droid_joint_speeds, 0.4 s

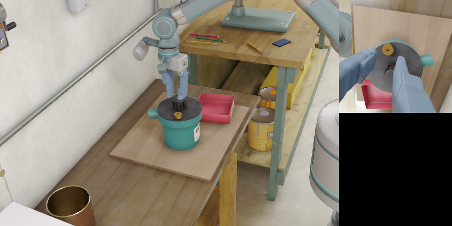R joints -20 36 83 0 61 114, 614 210 251, -1 0 -100, 100 -7 -1, 31. Torso joints 204. Base. Camera -58 1294 1017, 45 -70 -55, -86 -50 -6

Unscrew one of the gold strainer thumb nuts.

[0.01, 0.00, 0.13, -0.03, -0.13, 1.66, 0.66, 0.000, 0.000, 0.000, 0.000]
